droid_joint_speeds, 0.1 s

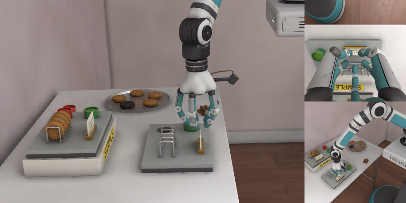R joints -54 52 88 0 39 16, 405 481 106, -1 0 -100, 79 62 -1, 36, tips 0 -26 147, 25 -8 147, 15 21 147, -15 21 147, -25 -8 146. Torso joints 856. Base. Camera 363 1808 617, 12 -94 -32, -99 -11 -6

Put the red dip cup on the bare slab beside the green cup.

[0.00, -0.16, 0.06, -0.01, 0.07, 0.01, 0.77, 0.000, 0.000, 0.000, 0.000, 0.000, 0.000, 0.000, 0.000, 0.000, 0.000, 0.000, 0.000, 0.000, 0.000, 0.000, 0.000, 0.000, 0.000, 0.00]
